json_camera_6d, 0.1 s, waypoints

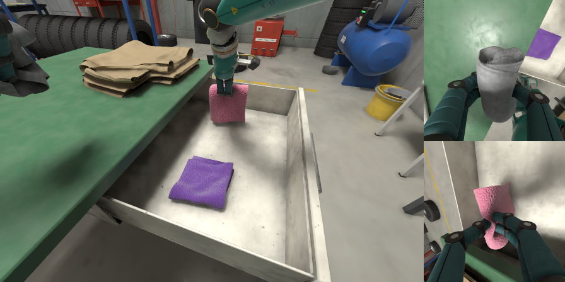R 52 -162 511, 15 33 93, -27 92 -29, 1, tips 0 -13 146, 12 5 146, -12 5 146. L -259 -84 183, -3 73 68, 100 6 -2, 14, tips 0 20 146, 12 -11 147, -12 -11 147. Base. Head 0 43. Camera 1038, 0 -73 -68
{"right": {"position": [0.052, -0.162, 0.511], "rotation": [0.951, 0.207, -0.230, -0.269, 0.920, -0.286], "gripper": 0.001, "thumb": [0.000, -0.013, 0.146], "index": [0.012, 0.005, 0.146], "middle": [-0.012, 0.005, 0.146]}, "left": {"position": [-0.259, -0.084, 0.183], "rotation": [0.060, -0.677, 0.734, 0.998, 0.062, -0.025], "gripper": 0.014, "thumb": [0.000, 0.020, 0.146], "index": [0.012, -0.011, 0.147], "middle": [-0.012, -0.011, 0.147]}, "base": [0.000, 0.000, 0.000], "head": [0.000, 0.749]}

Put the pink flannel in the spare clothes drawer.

{"right": {"position": [0.052, -0.163, 0.511], "rotation": [0.950, 0.210, -0.231, -0.273, 0.916, -0.294], "gripper": 0.000, "thumb": [0.000, 0.011, 0.132], "index": [0.012, -0.014, 0.137], "middle": [-0.012, -0.012, 0.137]}, "left": {"position": [-0.259, -0.084, 0.183], "rotation": [0.061, -0.676, 0.735, 0.998, 0.057, -0.031], "gripper": 0.000, "thumb": [0.000, 0.018, 0.145], "index": [0.012, -0.009, 0.146], "middle": [-0.012, -0.009, 0.146]}, "base": [0.000, 0.000, 0.000], "head": [0.000, 0.749]}
